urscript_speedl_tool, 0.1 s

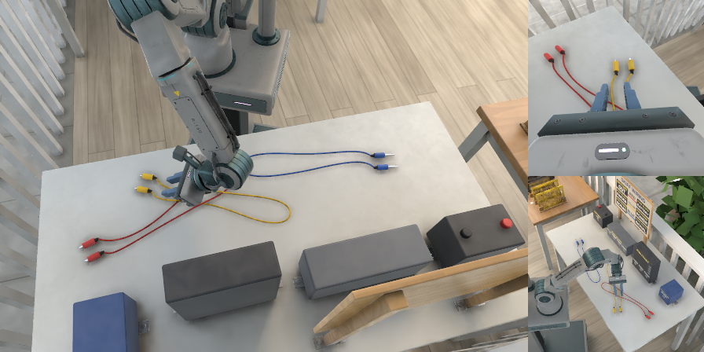R -216 816 427, -74 66 15, 19 -1 98, 28. Base. Camera 875, 2 87 49, 100 -2 0

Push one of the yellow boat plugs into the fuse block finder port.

speedl(in_tool([0.041, 0.007, 0.129, 0.00, 0.00, 0.00]), a=5)
rq_move(191)
set_base([0.000, 0.000, 0.00])
